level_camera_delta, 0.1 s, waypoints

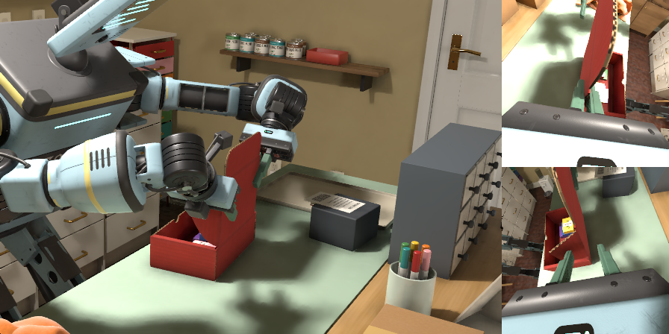R -30 473 1203, 25 65 72, 94 2 -35, 45. L 35 475 1390, -30 65 -70, -93 -3 37, 6. Base. Camera 622, 2 31 95, 100 -6 0

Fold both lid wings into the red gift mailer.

R501500523500501499501 L501500499499498499494 B500500500
